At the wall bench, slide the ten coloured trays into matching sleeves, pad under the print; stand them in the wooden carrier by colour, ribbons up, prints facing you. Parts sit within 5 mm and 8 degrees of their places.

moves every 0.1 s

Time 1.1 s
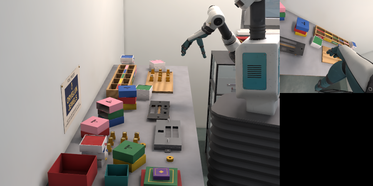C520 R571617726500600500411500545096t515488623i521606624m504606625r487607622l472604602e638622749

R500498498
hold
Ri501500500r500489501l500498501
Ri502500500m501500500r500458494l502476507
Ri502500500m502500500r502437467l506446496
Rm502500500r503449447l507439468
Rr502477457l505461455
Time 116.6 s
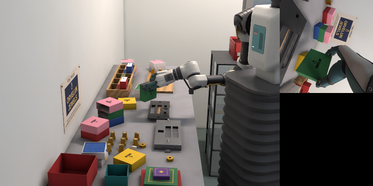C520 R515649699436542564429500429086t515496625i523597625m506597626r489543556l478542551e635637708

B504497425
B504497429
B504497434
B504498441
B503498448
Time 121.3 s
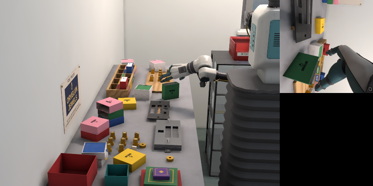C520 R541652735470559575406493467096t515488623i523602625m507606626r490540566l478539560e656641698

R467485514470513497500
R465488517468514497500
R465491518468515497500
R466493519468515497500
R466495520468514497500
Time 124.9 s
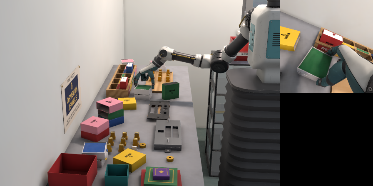C520 R507669753494597477403499524081t515500625i523596626m507595625r490540563l479539557e606625724

Rm500492500l500500498
Rr500500497l501501498
Rr500500497l501501498
hold
Rr500501497l500500498
hold
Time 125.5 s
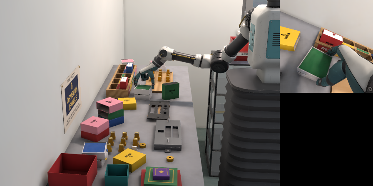C520 R507669753494597477403499524080t515500625i524596626m507595625r490541558l479540553e606625724

R502497499
R503497499r500501499l500501499
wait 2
Rr499501499l500501499
hold
R501494498
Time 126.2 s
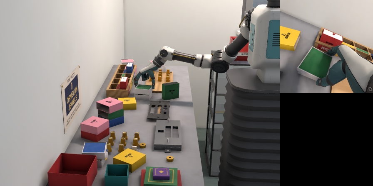C520 R508669753494597477403499524080t515500625i524596626m507595625r490542556l478542551e607625725

R501487498501499500500
R503477498503498500500
R507469496508496500500
R514463493514492500500
R521460490521488500500
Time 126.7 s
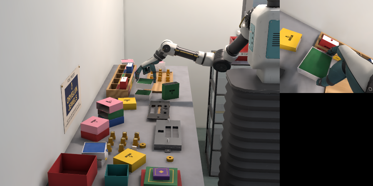C520 R510658752495599487402497518080t515500625i524596626m507595625r490542556l478542551e611625728

R525460488526486501500
R526463487528485501500
R526467487528485501500
R526471488528485500500
R527475488529485500500
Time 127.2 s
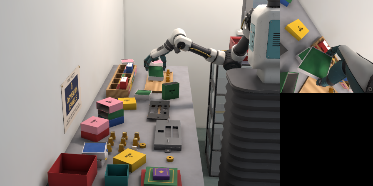C520 R523640748490594534401494489080t515500625i524596626m507595625r490542556l478542551e625626731

R527478488529485500500
R527481488528484500500
R527486489528484500500
R526494489527485501500
R524505490525487501500
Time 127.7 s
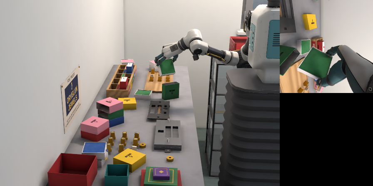C520 R537631744475566571408505462080t515500625i524596626m507595625r490542556l478542551e642626732

R518514492520490500500
R510519495512494500500
R503516497505497500500
R500509498t499513501i500494501r500501500
hold
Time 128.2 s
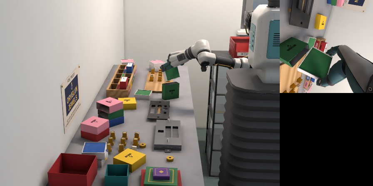C520 R542638743466551579412514454080t515500625i524596626m507595625r490542556l478542551e653630724

R499499499
hold
hold
R499500499501500501500
R498502499
